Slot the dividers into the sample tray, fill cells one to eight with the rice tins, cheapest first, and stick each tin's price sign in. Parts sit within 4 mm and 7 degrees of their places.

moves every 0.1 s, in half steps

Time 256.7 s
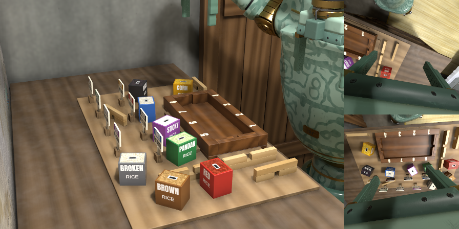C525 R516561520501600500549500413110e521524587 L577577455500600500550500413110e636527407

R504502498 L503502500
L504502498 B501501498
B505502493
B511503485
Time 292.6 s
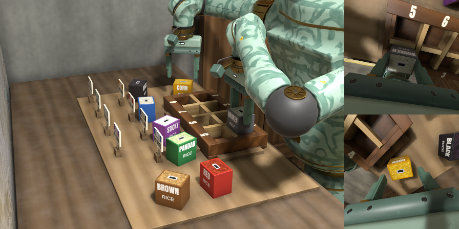C525 R508617567500600500401500516074e529568634 L543617490500600499465501594058e556581419

L503530497
L503528500
L503522500
hold
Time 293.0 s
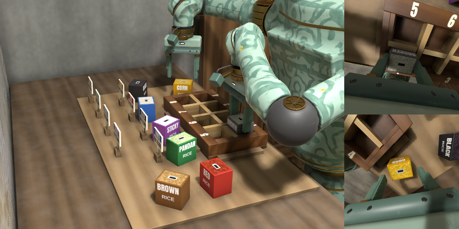C525 R508617567500600500401500516074e529568634 L543622490500600499465501594058e557586419

L503504497
hold
hold
R504512495 L503504497500500500510
R505522494 L503500497500500500505e490504521
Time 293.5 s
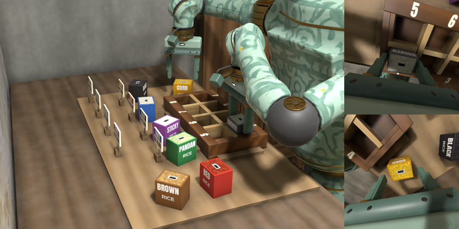C525 R509618567501600501401500516074e529568634 L543623489500600499465501594064e557586419

R505532494 L504484498
R504534495498500499500 L504462498
R504530498 L506448484500494500500
R503522500500500500460 L510444464500486500511
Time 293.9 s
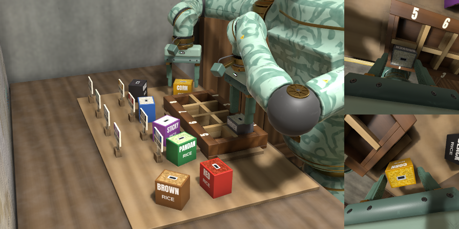C525 R509625567501600500401501516074e529570634 L543614488500600499462501593063e557580418

R503512497502500501460 L517452436500476500500
R504504495500500500460 L520464415500468500500e541460443
R504502495500500500490 L522472403500462500500e554470436
R503502497500500500490 L523474402500460500500e560472438
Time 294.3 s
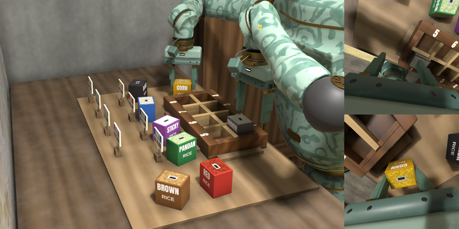C525 R509625567501600500401501516058e529570634 L547606471500600499442500581074e568571404

R503502497500500500490 L523474402500460500500
R503500497 L524476400498462499500
R503482497 L523476402498462499500
R504460495 L523476402500462500500
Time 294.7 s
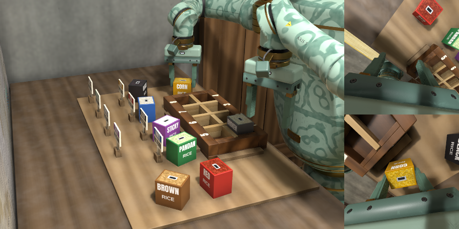C525 R509623567501600500401501516058e529570634 L552601451500600499422500562074e587566390

R509436486500506500500 L523480404500462500500
R516424472502512501500 L522486412500466500500
R526440451500524500500 L515502429498474499500
R533466433500532500500 L510514451498482499500
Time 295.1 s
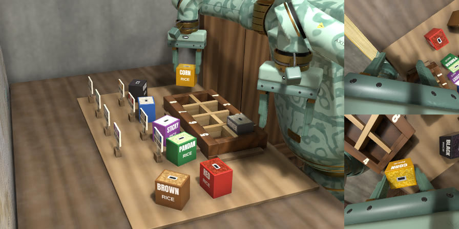C525 R512610560501600500404501529058e524566630 L556598436500600499410500544074e606564384

R536486423500536500500 L506516474
R537496422500538500500
R539500423500538500500 L504504498500500500500
R538502424498538499500
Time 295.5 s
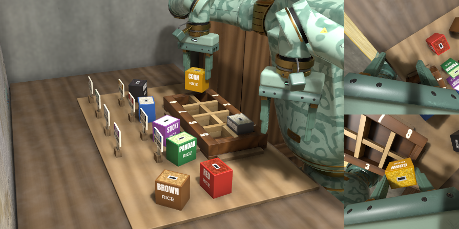C525 R520609545501600501415500553058e511566614 L556600434500600499409501541074e609565383

R536502423498538499500 L503502497
R536502423500538500500
R539500423499538502500
R539500423499538502500
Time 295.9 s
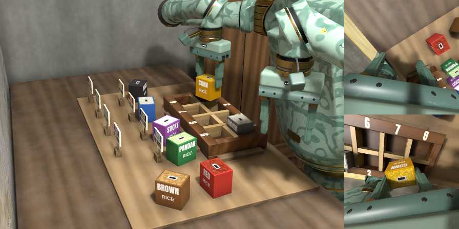C525 R527609529500600501433500575058e503569594 L556600434500600499409501542074e609565383

R538500424498538499500
R538502424498538499500
R535504427500536500500
R533508433500534500500
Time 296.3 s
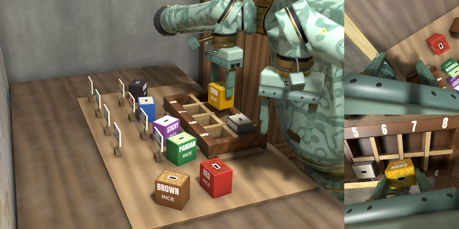C525 R534609514501600501455499590058e500571573 L556600434500600499409501542074e609565383

R527516449499526502500
R518522466497516500500
R509518484498508499500
hold
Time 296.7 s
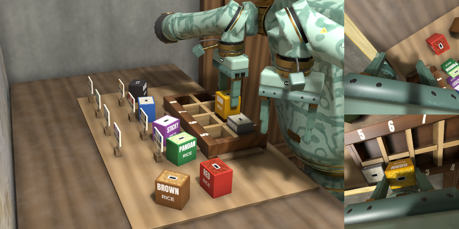C525 R537613508501600501466500594058e501575564 L556600434500600499409501542074e609565383

hold
hold
R503502497500500503500
R502504494
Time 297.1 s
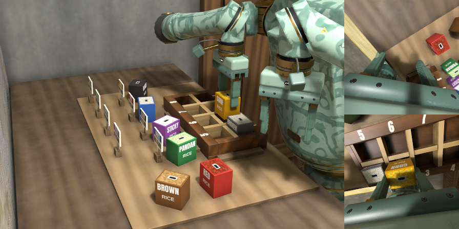C525 R537613508500600500466500594058e501575564 L556600434500600499409501541074e609565383

R504510495
R503514497
R503520500
R501522498
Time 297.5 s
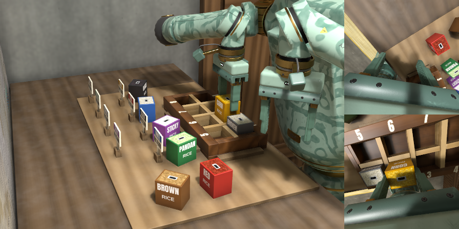C525 R537616508500600500465500594058e501576564 L556600434500600499409501541074e609565383

R503528497
R503530497
R504526498
R503520500
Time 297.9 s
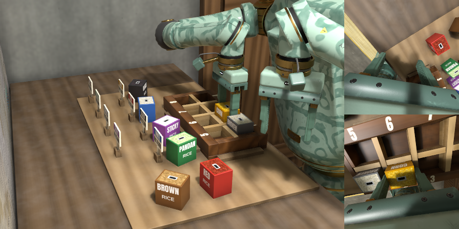C525 R537622508500600500466500594058e501580565 L556600434500600499409501541074e609565383

hold
R503504497
hold
hold
R503502497499502502510
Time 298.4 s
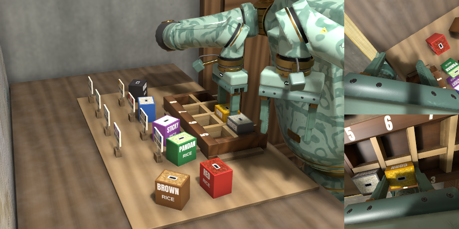C525 R537623508500600501466499594060e501581565 L556600434500600499409501542074e609565383

R503502497499502502505
R503502497500500500500
hold
R504492498
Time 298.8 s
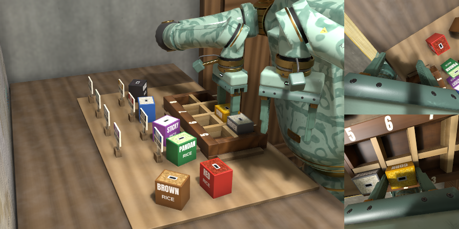C525 R537623508500600500466500594063e501581565 L556600434500600499409501541074e609565383

R504474498
R499456502
R488446505
R463450513502504501511
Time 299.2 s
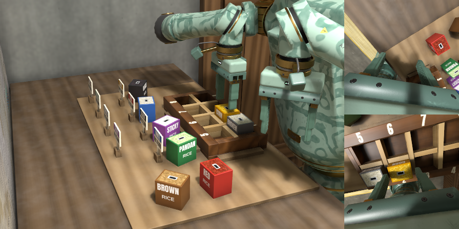C525 R535613509500600500466500594063e501575565 L556600434500600499409501541074e609565383

R435468524502508501500
R413486531500510500500
R405500535500510500500
R404504537500510500500
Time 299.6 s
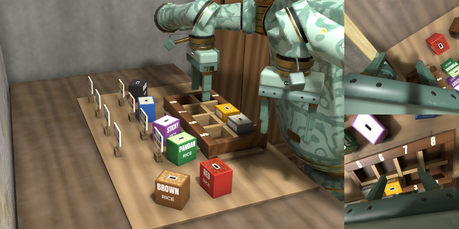C525 R516611516500600500473500596074e500570579 L556600434500600499409501541074e609565383

R404506537500512500500
R404506537500512500500
R404508537500512503500
R406508534500510503500
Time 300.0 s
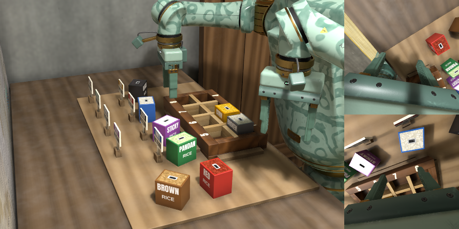C525 R496612523500600500481500598074e502569591 L556600434500600499409501541074e609565383

R412512533502510501500
R428516526500508500500
R450524518499506502500
R475524508
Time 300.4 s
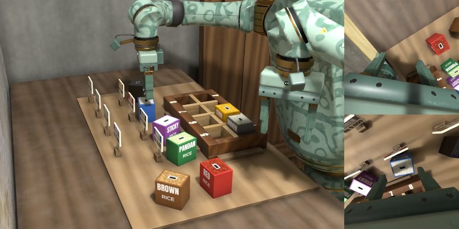C525 R482616528501600500486500599074e503569595 L556600434500600499409501541074e609565383

hold
R501504498
hold
hold
R503512500
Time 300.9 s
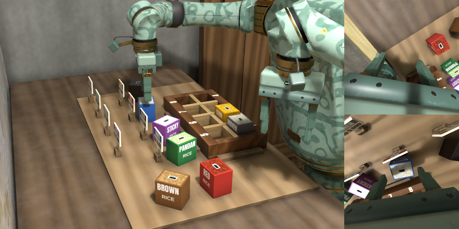C525 R481617529500600500486500599074e503570595 L556599434500600499409501541074e609565383

R502524501503500500500e504524508
R500534500
R501536498
R503532500
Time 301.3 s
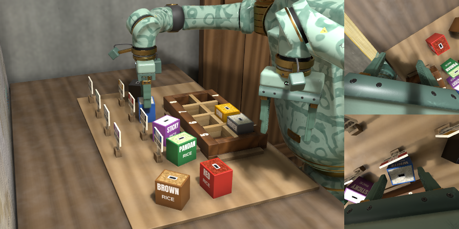C525 R481623529500600501486499599074e503574595 L556600434500600499409501541074e609565383

R504524498
R504512498
R503506497
hold
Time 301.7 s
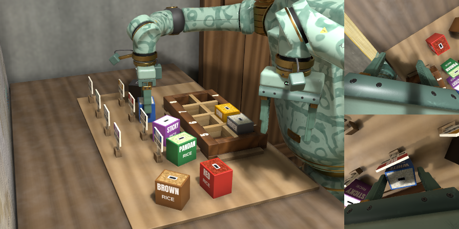C525 R481626529500600501486499599074e504576595 L556600434500600499409501542074e609565383

R503500500500500500460
R503500500500500500460
R504500498500500500460
R503500497500500500490
R503496497500500500490
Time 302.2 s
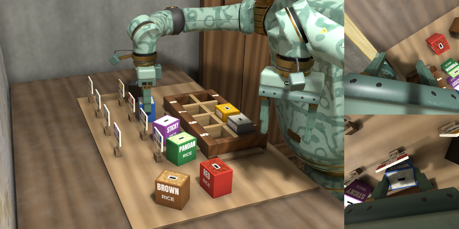C525 R481626529500600501486499599058e504576595 L556600434500600499409501542074e609565383

R504482498500500500490
R507462498
R517438499
R532426496500498500500
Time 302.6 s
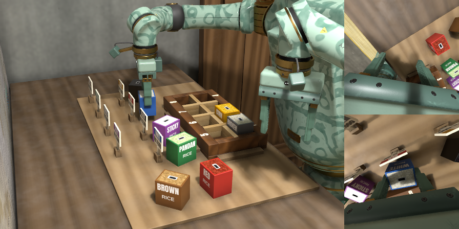C525 R482619529500600501486499599058e503572595 L556600434500600499409501541074e609565383

R562438492500492500500
R590462490500488500500
R606482490500488500500
R610494491501488498500
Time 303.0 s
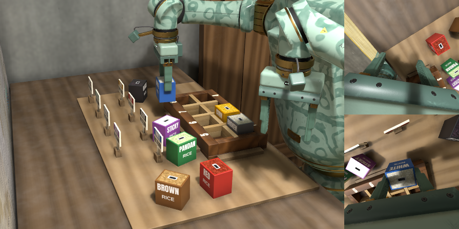C525 R498609528499600500479500598058e503568596 L556600434500600499409501541074e609565383

R611502489501486498500
R610502488501486498500
R607504488501488498500
R596510489500490497500
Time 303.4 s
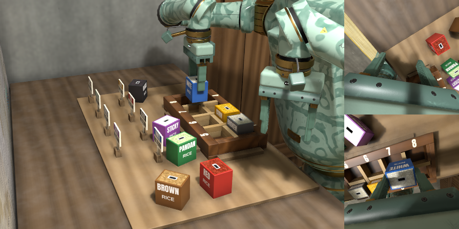C525 R520609526499600501470499596058e502569591 L556600434500600499409501541074e609565383

R573518491500492497500
R548522493498494499500
R528518495
hold
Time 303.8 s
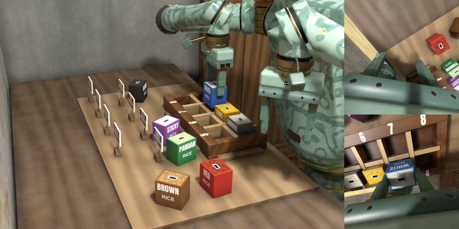C525 R530613526500600500466500594058e501573586 L556600434500600499409501542074e609565383

hold
hold
hold
R503504497503500500500
R500508497
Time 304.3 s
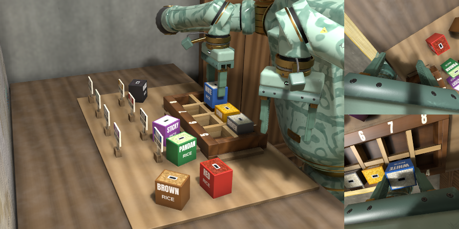C525 R531613526500600501466500594058e501573585 L556599434500600499409501542074e609565383

R500512497
R503516497
R504520498
R504522498
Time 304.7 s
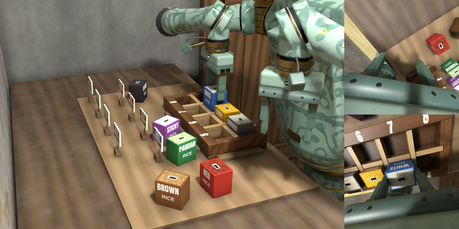C525 R530616525500600501466499594058e501575586 L556600434500600499409501541074e609565383

R504526498
R503530497
R503526497
R504520498
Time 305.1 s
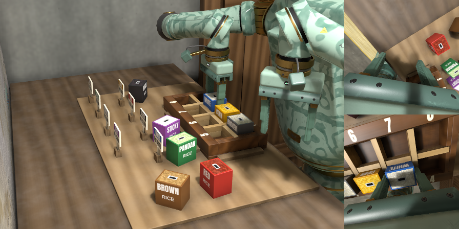C525 R530622525501600501466499594058e502579586 L556600434500600499409501541074e609565383

R504512498
hold
hold
R503502497500500500510
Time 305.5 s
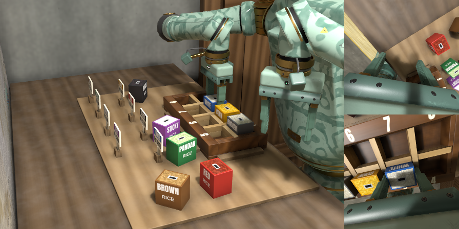C525 R530623526501600501466499594058e502579587 L556599434500600499409501541074e609565383

R503502497500500500505
hold
hold
R504492498
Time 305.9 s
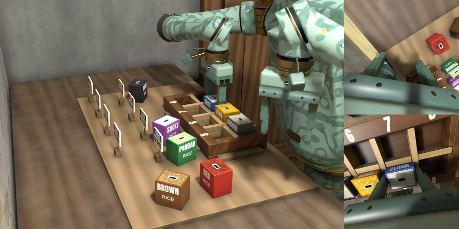C525 R530623525501600501466499594063e502579587 L556600434500600499409501541074e609565383

R504474498
R499454492503498500500e500480516
R494444479504496498500
R485452456504494495500
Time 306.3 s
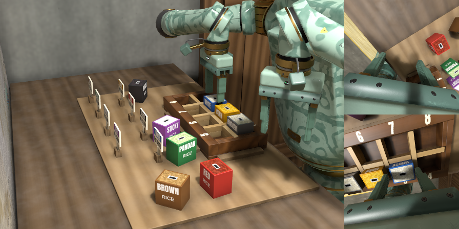C525 R529615524501600502465498594063e501575584 L556599434500600499409501541074e609565383

R471472429505488491500
R463490411506484490500
R459500403506484490500
R458504401506484490500
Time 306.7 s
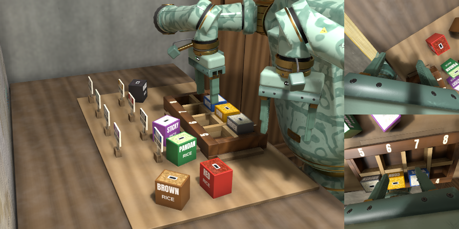C525 R522611507508599507456497590063e500569569 L556600434500600499409501541074e609565383

R456506403506484490500
R456508403503484490500
R458508401503484490500
R458510404503486490500
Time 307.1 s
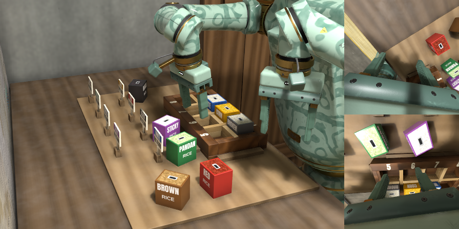C525 R513612487515598513446497584063e504564549 L556600434500600499409501541074e609565383

R461512410503486490500
R468518426501488493500
R479526448500492497500
R489524470498496499500
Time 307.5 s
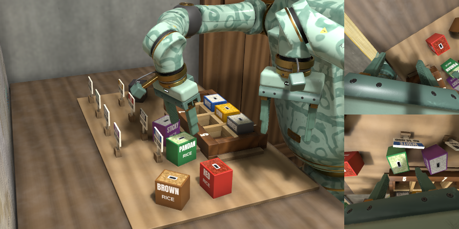C525 R506615472520596517439499579063e513563531 L556600434500600499409501541074e609565383

R496514486500498500500
R498506496
hold
hold
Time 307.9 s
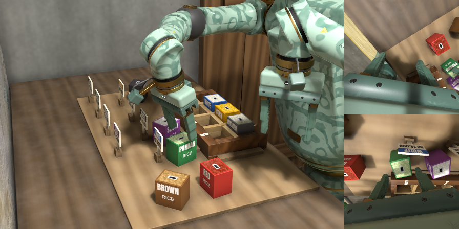C525 R505617471520596517438499579063e514564529 L556599434500600499409501542074e609565383

hold
hold
R501502498
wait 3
R501520498499500502500
R498538499497500500500
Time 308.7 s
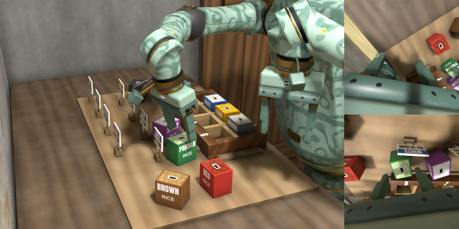C525 R505618471520597517438499579063e514564529 L556599434500600499409501541074e609565383

R497542500
R500534500
R504522498
hold
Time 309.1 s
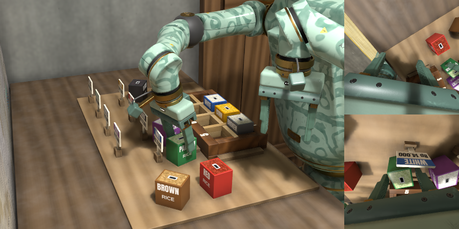C525 R505625471520597516438500579063e513569530 L556600434500600499409501541074e609565383

hold
R501502498500500500460
R501502498500500500460
R501502498500500500460
